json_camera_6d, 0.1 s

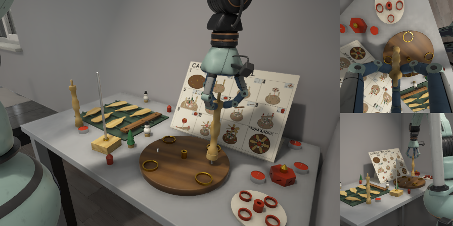R 120 -14 541, -1 91 41, -98 -8 16, 20, tips 0 -20 131, 15 8 131, -15 8 131. Base. Camera 399, 1 -92 -40
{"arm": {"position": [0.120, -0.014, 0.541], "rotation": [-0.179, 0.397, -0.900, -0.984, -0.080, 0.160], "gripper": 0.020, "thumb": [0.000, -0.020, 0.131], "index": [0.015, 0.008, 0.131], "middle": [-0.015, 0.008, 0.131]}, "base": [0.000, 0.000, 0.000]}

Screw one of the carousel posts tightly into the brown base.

{"arm": {"position": [0.119, -0.012, 0.541], "rotation": [-0.179, 0.394, -0.901, -0.984, -0.073, 0.163], "gripper": 0.005, "thumb": [0.000, -0.013, 0.128], "index": [0.005, 0.003, 0.124], "middle": [-0.005, 0.003, 0.125]}, "base": [0.000, 0.000, 0.000]}
